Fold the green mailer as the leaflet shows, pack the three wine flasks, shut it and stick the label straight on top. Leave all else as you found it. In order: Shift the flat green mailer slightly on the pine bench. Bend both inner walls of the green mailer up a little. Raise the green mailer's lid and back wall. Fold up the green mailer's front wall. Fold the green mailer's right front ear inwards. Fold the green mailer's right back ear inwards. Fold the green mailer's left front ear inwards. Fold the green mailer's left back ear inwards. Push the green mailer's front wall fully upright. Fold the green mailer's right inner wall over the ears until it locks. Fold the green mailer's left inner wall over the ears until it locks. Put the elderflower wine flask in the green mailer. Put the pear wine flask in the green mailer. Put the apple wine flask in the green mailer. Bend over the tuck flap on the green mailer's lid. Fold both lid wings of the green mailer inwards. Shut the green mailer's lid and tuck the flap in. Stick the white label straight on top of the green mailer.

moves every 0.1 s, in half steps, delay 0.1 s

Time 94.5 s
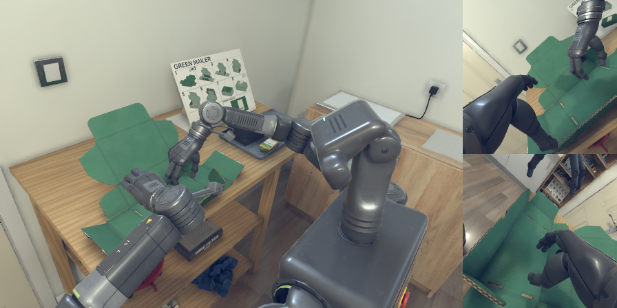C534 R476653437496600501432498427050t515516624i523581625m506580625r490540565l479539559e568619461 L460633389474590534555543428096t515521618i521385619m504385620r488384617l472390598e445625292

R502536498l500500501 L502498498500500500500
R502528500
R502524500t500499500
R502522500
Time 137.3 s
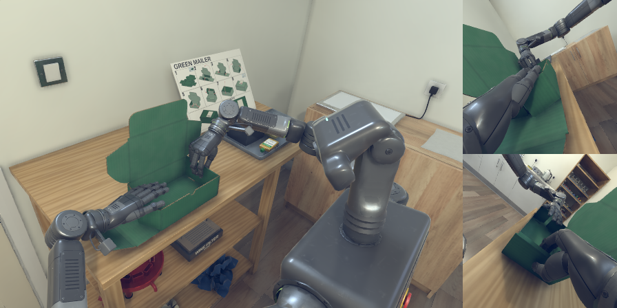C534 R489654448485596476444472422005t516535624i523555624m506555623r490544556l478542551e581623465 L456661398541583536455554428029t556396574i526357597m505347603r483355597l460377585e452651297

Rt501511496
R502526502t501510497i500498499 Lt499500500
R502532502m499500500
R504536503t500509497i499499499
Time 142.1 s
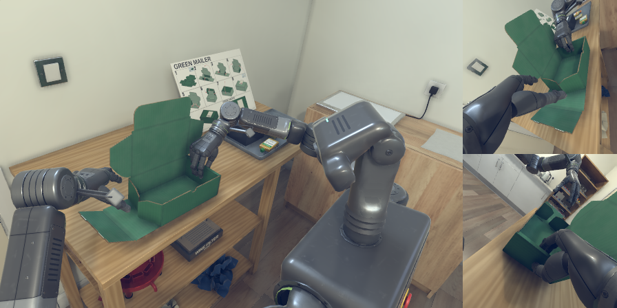C534 R489655449482596477445471422007t516534623i523556624m505556623r490544555l478542551e582625465 L437629379501598521494521402075t559473621i524385620m506381623r488448601l469442598e447625281

Lt482517497l504502487
Lt491508497l502500495
R501540496498500489500 Ll501499496
R499538496502500486500 Ll501500498
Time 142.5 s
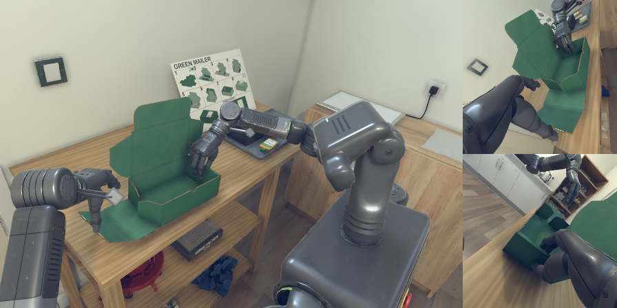C534 R489655449482596477445471422007t516534623i523556624m505556623r490544555l478542551e582625465 L437629379501598521494521402096t517512623i524394624m506394625r490460566l478462563e447625281

R497538493505500485500 Ll500500499
R497538493504500486500
R499536494504500486500
R499536494504500486500
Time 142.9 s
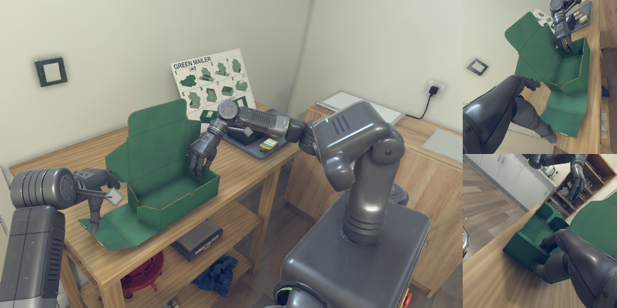C534 R488655448487597482443478421007t516534623i523556624m505556623r490544555l478542551e580622465 L437629379501598521494521402096t515512623i524394624m506394625r490460566l478461560e447625281

R499536496502500486500
hold
hold
R502536498 L490514500505514497500t500493502i500505501m500503500
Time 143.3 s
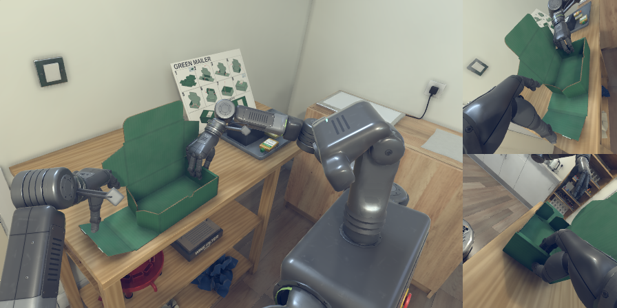C534 R488655447491599486442483420007t516534623i523556624m505556623r490544555l478542551e578621464 L437629380501598521494521402096t515512623i524394624m506394625r490460566l478461560e447625281

L480528497511528496500t500488502i500511501m500509500
L476536496513534494500t500486502i500514501m500512500
L478536496513534494500t500490500i500511500m500512500
L478534496513534494500i500511500m500512500
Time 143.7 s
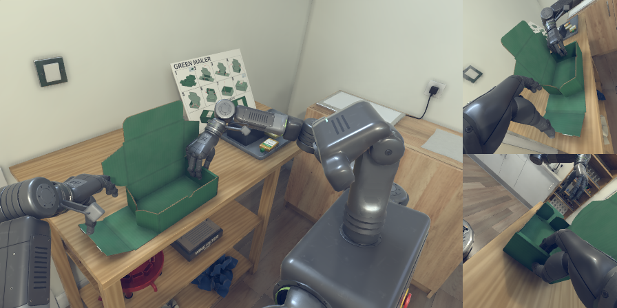C534 R488655447491599486442483420007t516534623i523556624m505556623r490544555l478542551e578621464 L434633379508596527478528406083t515502624i524406626m506402625r490460566l478461560e448629281

L478534496513534494500t500499498i500511500m500512500
L478534498513534494500t500513498i500511500m500512500
L478534498513534494500t500502501i500501500m500502500e496514538
L478536498513534494500t501481499i499505499m500505498r500499498l501499498
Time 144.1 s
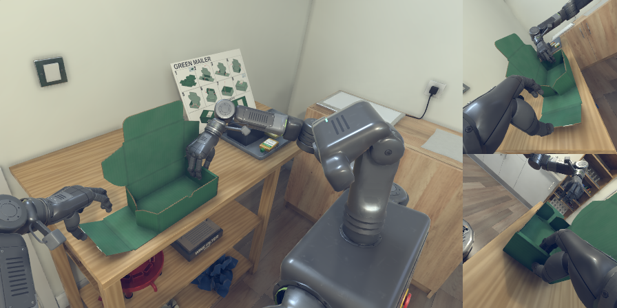C534 R488655447491599486442483420007t516534623i523556624m505556623r490544555l478542551e578621464 L430640378520592533457539418065t515499625i524420626m506418625r490460566l478461560e448635286

L480532497511532494500t500494500i500503500m500504500r500499500l501500500
L488520500507520497500t500496499
Lt500498499m500502501l500500501
Lt500491499
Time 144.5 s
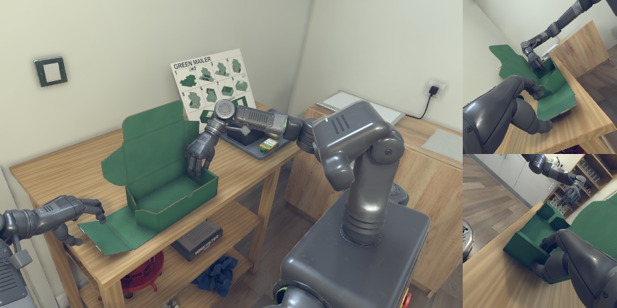C534 R488655447491599486442483420007t516534623i523556624m505556623r490544555l478542551e578621464 L427647377531588536443547433054t515492625i524424626m506423625r490460566l479461560e447637295

Lt500496499i500503499m500504499
Lt500499500i500500499m500501500
L502514502t500499500i499500500
L505534507t501486499i499505500m500505499r500500498l500500498
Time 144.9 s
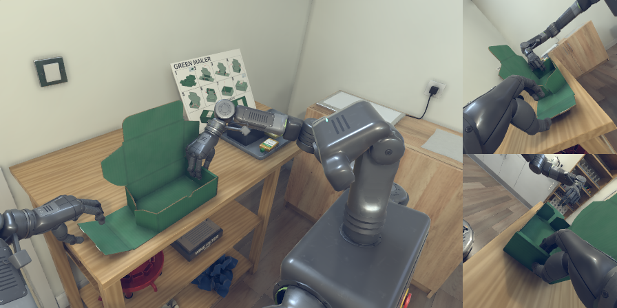C534 R488655447491599486442483420007t516534623i523556624m505556623r490544555l478542551e578621464 L427647377531588535442547433045t515486624i524426625m506425625r490460566l479461560e447637295

L505544507t500497500i500499500m500499500r500501500l501500500
L503540507
L501524504t499504501r500500501l500500501
L502510502
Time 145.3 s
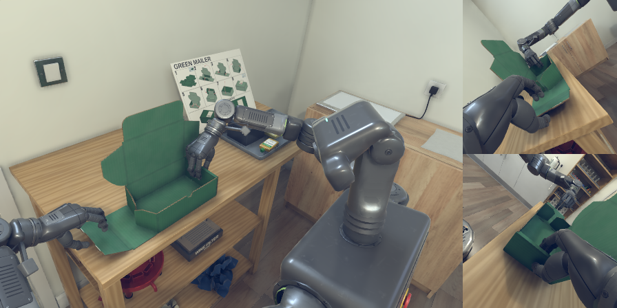C534 R488655447491599486442483420007t516534623i523556624m505556623r490544555l478542551e578621464 L428655378531588535442547433041t515481624i523425625m506425625r490460566l479461560e448641295

hold
hold
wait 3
L502498502
hold
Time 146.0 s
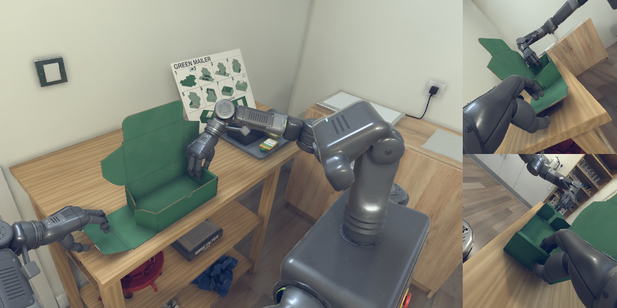C534 R488655447491599486442483420007t516534623i523556624m505556623r490544555l478542551e578621464 L428656378531588535442547433043t515482625i524424625m506424625r490460566l478461560e448641295

hold
L501508504t500497499m500501500
L501516506t500493499i500504500m500505500
L503518509t500494500
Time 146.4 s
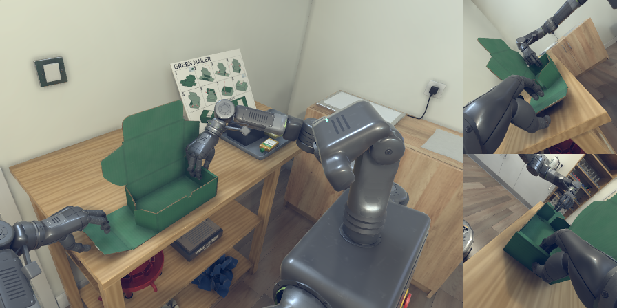C534 R488655447491599486442483420007t516534623i523556624m505556623r490544555l478542551e578621464 L428657378531588535442547433041t515481624i524424625m506424625r490460566l478461560e448642295

L505514507i500504500m500505500
Lt500497500i500504500m500505500
Lt500496500m500505500
Lt500496500i500504500m500505500
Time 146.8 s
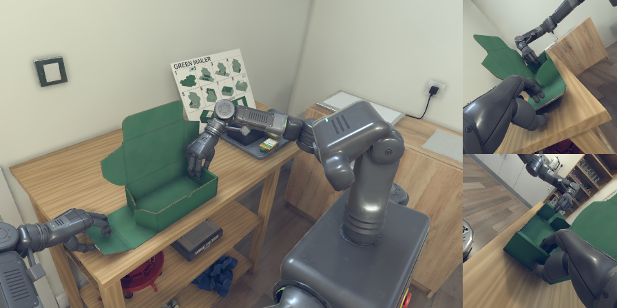C534 R488655447491599486442483420007t516534623i523556624m505556623r490544555l478542551e578621464 L429659379531588535442547433029t515475624i524429625m506431625r490460566l478461560e449643295

L500498502t500496500i500504500m500505500
L503492507500500502500t500496500m500505500
L507486509t500496500i500504500m500505500
L508482511498500502500t500496500i500504500m500505500
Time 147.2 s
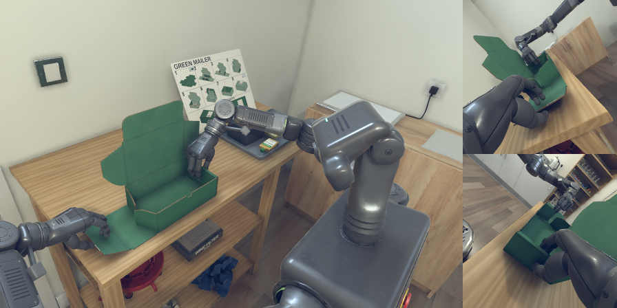C534 R488655447491599486442483420007t516534623i523556624m505556623r490544555l478542551e578621464 L429658380530589535442546433019t515470624i524434625m506438625r490460566l478461560e449643295

L510482514t500496500m500505500
L512486516498500502500t500496500i500504500m500505500
L510486516495500503500t500501500i500504500m500505500
L508486511495500503500t500501500i500504500m500505500
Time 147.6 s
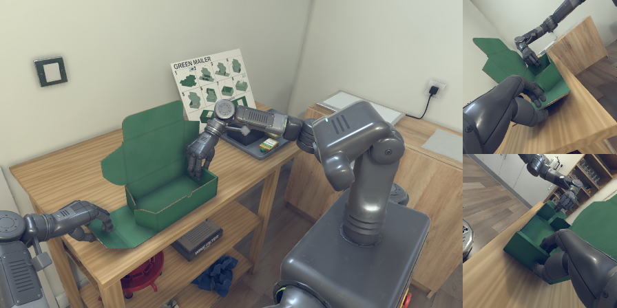C534 R488655447491599486442483420007t516534623i523556624m505556623r490544555l478542551e578621464 L431655382529590534442544432010t515466625i524438625m506444625r490460566l478461560e448642296

L509484509495500503500i500504500m500505500
L510474514491500509500i500504500e493474507
L515462521481500515500i500504500
L523452530476500520500i500504501
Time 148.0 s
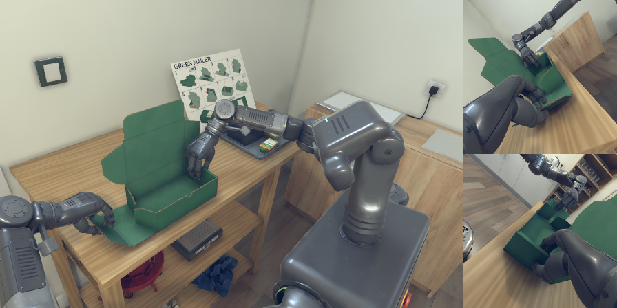C534 R488655447491599486442483420007t516534623i523556624m505556623r490544554l478542551e578621464 L433650384524593528439537429007t515469625i524443625m506449625r490460566l478461560e447638297

R502534498 L532446540474500524500i500504500
L539446547472500524500t500496499m500501500
L546452554472500524500t500491498i499502499m500503499r500500499l501500499
L551462561472500522500t501484496i499503498m499505497r500500497l501500497
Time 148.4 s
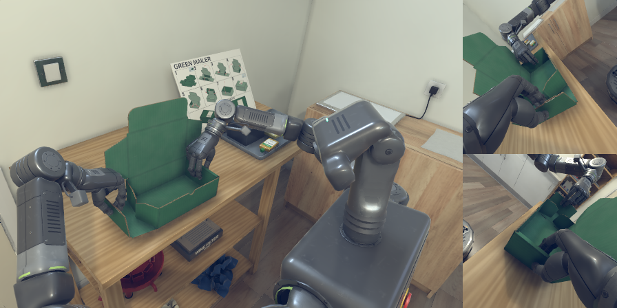C534 R488656448491599486442483420007t517534623i523556624m505556623r490543554l478542551e578621464 L440640392507599508435511425006t515470625i524448625m506450625r490460566l478461560e445628307

L553472563474500520500t502479493i498505497m499507496
L551484563481500517500r500500497l501500497e515456571
R499530492 L549494559486500514500i499506498r500500497l501500497
R499528492 L546504554491500509500i499507497
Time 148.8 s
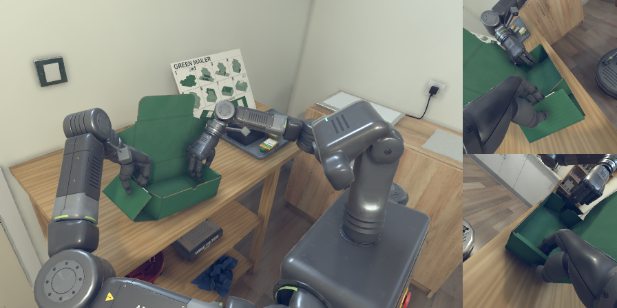C534 R488656448492599486442484420009t517531624i523555624m505555623r490543554l478542551e578621464 L450634404492599490436487424006t515469625i523446625m506451625r490460563l479461556e447617323

R504532499m500501500 L537512545495500505500t502480494i499508497r500500497l500500498
L524510528m499508495r500499497l500500498
L508506511500502498500
Lr500499498l500499498
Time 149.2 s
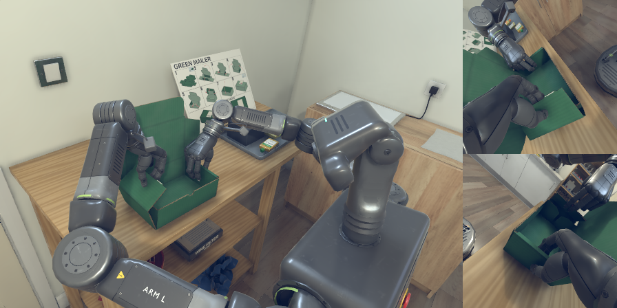C534 R487656447493599487443485419011t517530624i523555624m506556623r490544555l478542551e577620464 L456635411487598486436481425004t515468624i524447625m506450625r490460559l479460554e451613332

hold
L502500502500500500500
Lt502481494r500499499l500499499
hold
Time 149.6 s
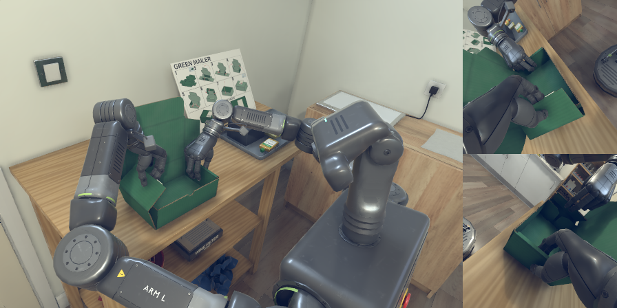C534 R487656447493599487443485419011t517530624i523555624m506556623r490544555l478542551e577620464 L456634411487598485436480426003t515468624i524448624m505450625r490459558l478460552e451613333

hold
Lr499499499l500499499
hold
L502506502503502496500
L504510503505502495500
L504510503
hold
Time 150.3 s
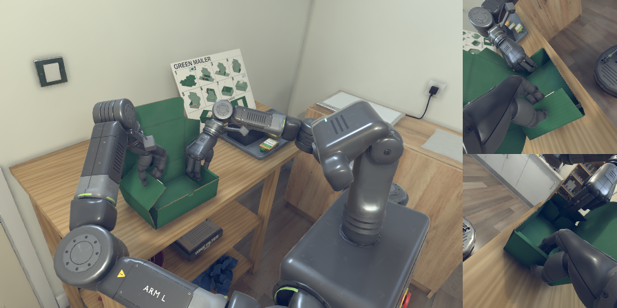C534 R487656447493599487443485419011t517530624i523555624m506556623r490544555l478542551e577620464 L456635411488598486436482426004t515468625i524448625m505450625r490458556l478458551e451614333

R510534504 L502506502
hold
hold
L490502488505500495500t501490498i499504499m500505498
L478500474509500491500t501500500i500501500m500501500
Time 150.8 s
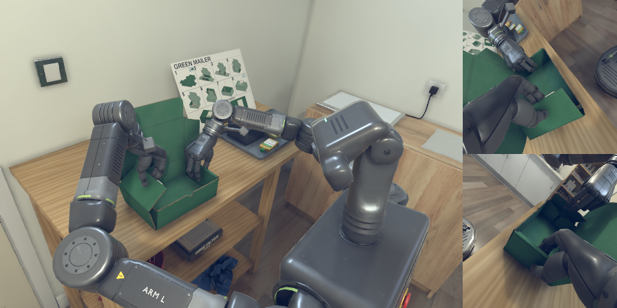C534 R487656447493599487443485419011t517530624i523555624m506556623r490544556l478542551e577620464 L456635411488598487436483426004t515468625i524448625m505450625r490458556l478458551e451614333

L471500465510500489500t500501500i500499500m500499500
L471498465510502489500t500501500i500498500m500498500
L471500465510502489500t500501500i500497500m500497500
L469502465512500490500t501502500i500497500m500497500
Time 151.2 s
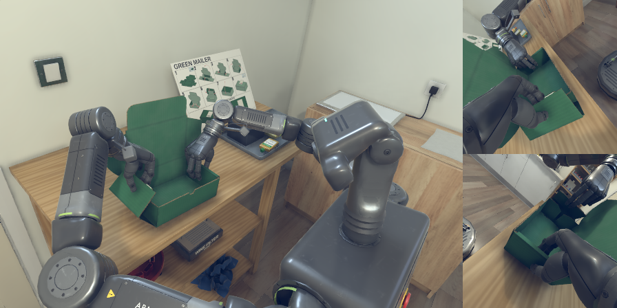C534 R487656447493599487443485419010t517531624i523555624m506556623r490544555l478542551e577620464 L450634404495600494435492425008t514471625i524446625m505449626r490458556l478458551e448617325

L469500465512500490500t501507499i500490500m500487499r500500503l501502503
L469498465510500489500t502513499i500485501m500482500r500501504l500501503
Rt499512497 L473488467510500489500t501519499i500481501m500481500r501503504l501502506
L473474469510500489500t500518499i500481500m501481500r500501505l500501503
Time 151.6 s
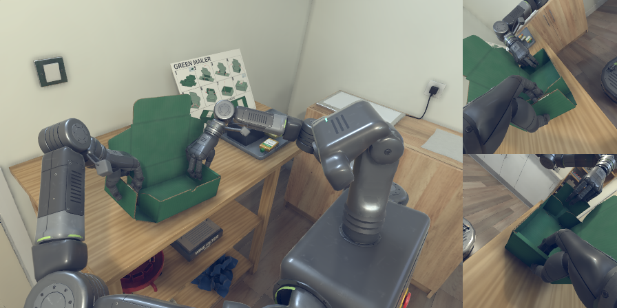C534 R488657448492599486442484420009t517532624i523555624m506556623r490543553l478542551e578621464 L444634397502600502434503425032t515480624i524433626m505433625r490459559l478459553e446621317

L467464464509500491500t500515500i500482500m501481500r500500504e496488473
R501532494 L461466455509500493500t500507501r500499503l500500502e495482469
L449482439507500493500t500501501r500500502
L437500427505500495500t500498500r500500502
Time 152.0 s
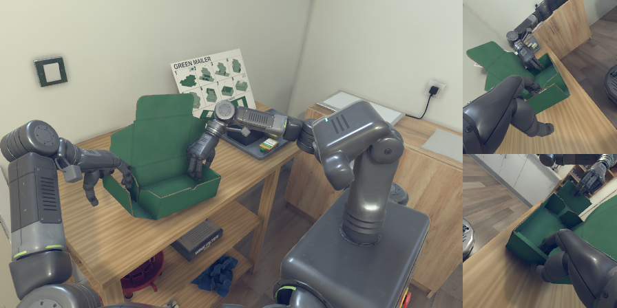C534 R488657448492599486442484420009t517532624i523555624m506556623r490543553l478542551e578621464 L437627389508599510435513425069t515497624i524413626m506413626r490459564l478460557e445619310

L432516422505500495500l501500501
R501532494 L439528429505500495500r500500501l501500501
L459558453507500495500
L481588479507500495500l500501501
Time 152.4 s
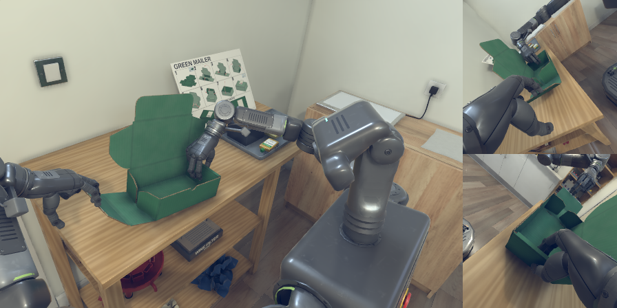C534 R488657448492599486442484420009t517532624i523555624m506556623r490543553l478542551e578621464 L423631373512598514436519426068t515495624i524412626m506411626r490459566l479460559e445621301

L493602493505500493500e507550471
L498598498505500495500
L500560502i500499499
L500518502
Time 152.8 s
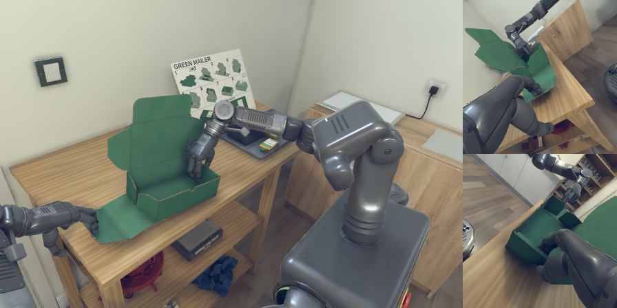C534 R488657448492599487442485420009t517531624i523555624m506556623r490543553l478542551e578621464 L422652371516597519437525427068t515495624i524412626m506411626r490460566l478461559e446632295

L500500502500500500500
hold
L502500502
L512502514500500498500
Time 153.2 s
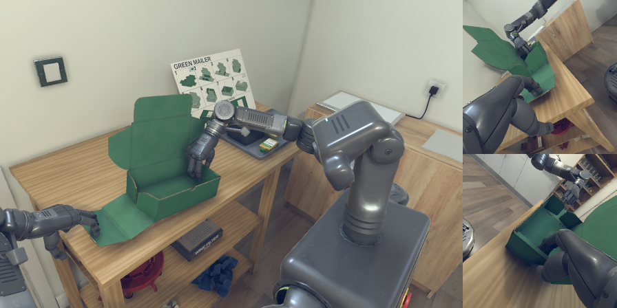C534 R488657448492599486442484420009t517532624i523555624m506556623r490543553l478542551e578621464 L422652371516597519437525427068t515495624i524412625m506411626r490460566l478461559e446633295

L527508533503500496500i500500501
L537508545507500495500
L539506547507500495500
L536494542509500491500
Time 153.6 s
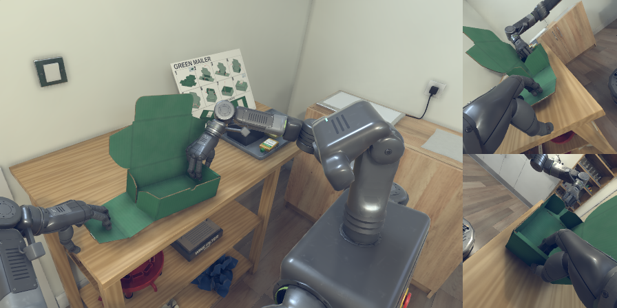C534 R488657448492599486442484420009t517532624i523555624m506556623r490543553l478542551e578621464 L428654378519596522437529428068t515495624i524412626m506411626r490460566l478461559e447636296

L532478540512500490500
L532470540514500488500e500504510
L536470542514500488500
L537472545514500488500
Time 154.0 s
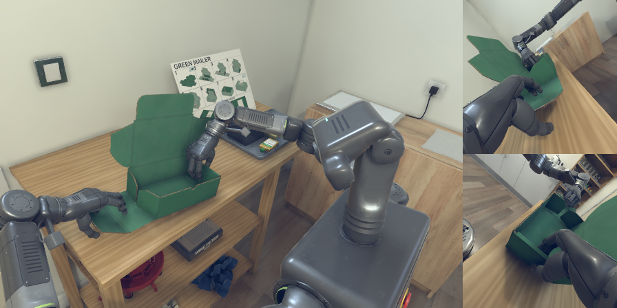C534 R488657448492599486442484420009t517532624i523555624m506556623r490543552l478542551e578621464 L436649387526592530440540431068t515495624i524412626m506411626r490460566l478461559e447638299

L543478549514500488500
L546486554510500489500t500499500
L547492558
L549502559502500498500t499493501i500499500
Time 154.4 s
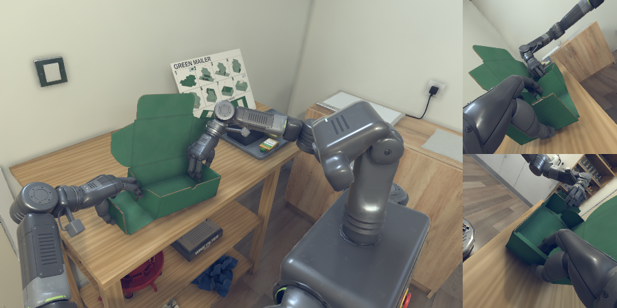C534 R488658448493599487442485420010t517531624i523555624m506556623r490543553l478542551e578621464 L444645397533587537444549434077t516504624i524412626m506411626r490459566l478461559e448641303

R499514494 L546512552t499489501i500502500m500504499r500500499l501499499e504508523
R501506492 L540516539m500504500r500500498
R501508492t499509497 L535516532t500485502i500502500m500503500l500499498
R501512494i500498499 L523514522r500500498
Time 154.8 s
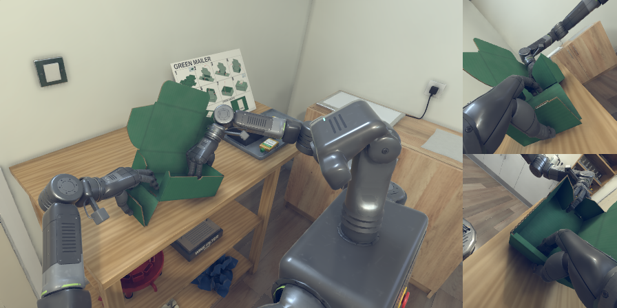C534 R488661448493599484441483421008t516533624i523556624m506556623r490543556l478542551e578623464 L453646408533586538444550434076t515504624i524413626m506413625r490459565l479460558e448642308

R501516494t500509498 Li500501500
R501516494t501508498 Lt500492500i500502500m500502500
R501516494
Rt501507498 Li500503500m500503500
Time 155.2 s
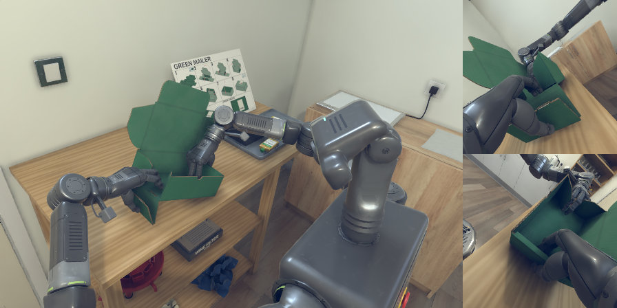C534 R488662448493598484441483421007t516534623i523557624m506556623r490543556l478542551e578624464 L454647409533586538444551435070t515498625i524413626m506413625r490460563l478460557e449643310

L504502501498500502500
L506506503493500507500t500492500i500504500m500504500
L505508505486500512500
L506510503484502514500t501491500m500503500
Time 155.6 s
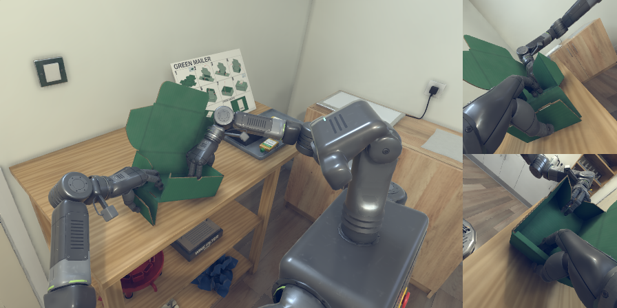C534 R488662448493598484442483421007t516534623i523556624m506556623r490544555l478542551e578624464 L455648410531588536443547433066t515497624i523416625m506415625r490460563l478460557e449643310

L504510503486502514500t501491500i500503500m500504500
L504512501484500514500
L504512501484500514500
Rt501509498 L504512501484500514500
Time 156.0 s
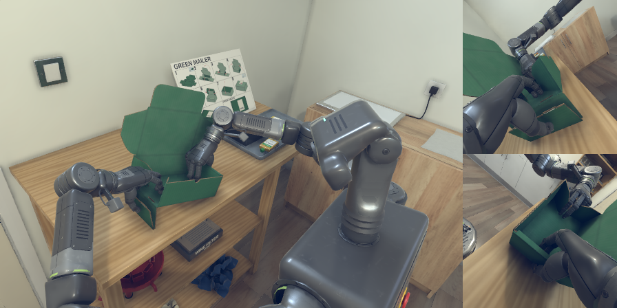C534 R488662447494599485442484420008t516533624i523555623m505556623r490544555l478542551e578623464 L455650410523594526439534429062t515494624i523418625m506417624r490460563l478460557e448639313

L502512500484500514500
L502514500484500514500
L500518498482500513500
L500522498482500513500
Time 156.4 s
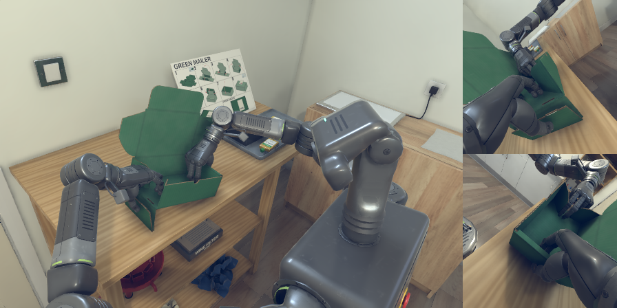C534 R488662447494599485442485420008t516533624i523555623m505556623r490544556l478542551e577623464 L454650409515597518437524426061t516493624i523418625m507416624r490460563l478460557e447635315

L500526498482500513500t500494500i500501500
L499530496480502513500
L497534495480502513500
L497536493480500513500t500492500i500505500m500508501
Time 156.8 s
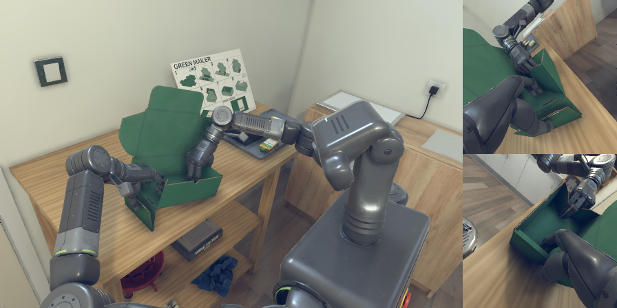C534 R488662447494599485442485420008t516533624i523555623m505556623r490544556l478542551e577623464 L454649409509599511435514425060t516491624i523416625m506415623r490460563l478460557e447631318

L495540493480500513500t500491500i500506500r500500499l501500499
L493542491480500513500t500491500i500507500m500509501
L492544489480500511500t500490499i500508500m500510501e500492502
L490546486482500509500t500490499i500509500m500512501r500499499l500500499
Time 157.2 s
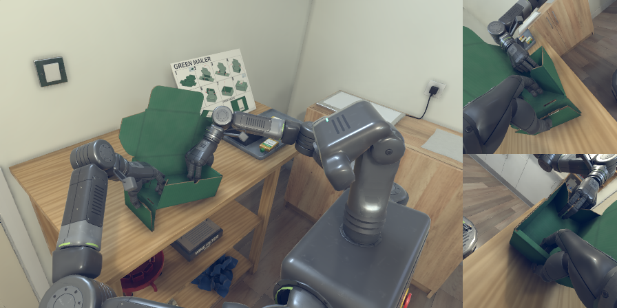C534 R488662447494599485442485420008t516533624i523555624m505556623r490544556l478542551e577623464 L454648409504600507435508425057t516487625i523416625m506414623r490460562l479460556e447629320

L488548486t500490499i500510500m500513501
L488548484t500490499i500512500m500514500
L486548484t500490498i500513500m500515500r500500499
L488550484t501489498i500514500m500517500l500500499
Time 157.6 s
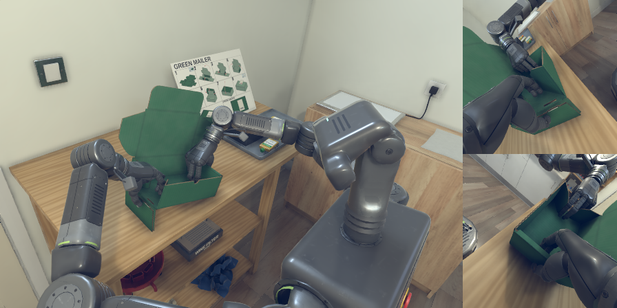C534 R488662447494599486443485420008t516533624i523555624m505556623r490544556l478542551e577623464 L454648409504600507435508425050t516480624i523415625m506414624r490459561l479460556e447628319

L488550484t501490498i500515499
Lt501489498i500516499m500518499r500499499
L488550484482500509500t501488498i499517499m500519499
Lt501487497m500520499
Lt501485497i499518499r500500499l500499499
Lt501484496i499519498m500521498
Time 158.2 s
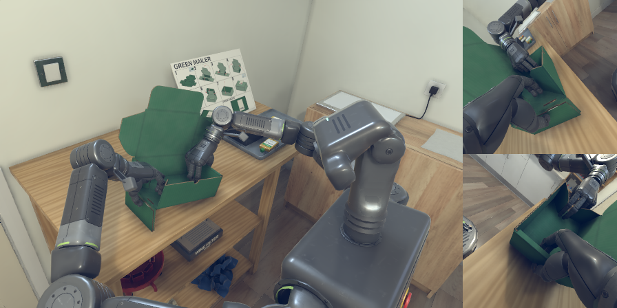C534 R488662447494599486443485419008t516533624i523555624m505556623r490544556l478542551e577623464 L454648409504600508435508425049t516478624i523415625m506413624r490458560l478460555e447628319

Lt501483496i499520498m500522498
Lm500520498
L492552489474500512500t501488498i500517499m500519499r500500501l501501501
L497556495467500517500t500499500i500511500m500512501r500500502l501502503
